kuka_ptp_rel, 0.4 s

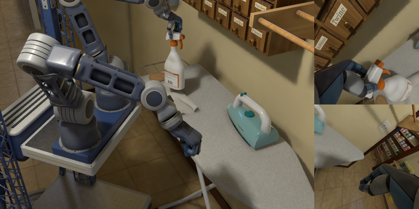R joints 82 32 85 114 126 -33 -149, 675 -240 1099, 0 0 -100, 100 -2 0, 0, tips 11 33 104, 16 41 105, 5 36 60, -8 34 54. L joints 26 -25 -14 130 -26 41 33, 413 369 1181, 0 -1 -100, -52 -86 1, 18, tips 14 -20 104, 17 -51 106, 4 -50 105, -10 -48 102. Torso joints 538. Camera 889 -1002 1825, -31 76 -57, 93 37 -2

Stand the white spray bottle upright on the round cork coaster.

L: PTP_REL {A1 -4.12, A2 -2.20, A3 -19.42, A4 -2.70, A5 3.21, A6 -1.15, A7 -20.56}
L: GRIP(3.1)
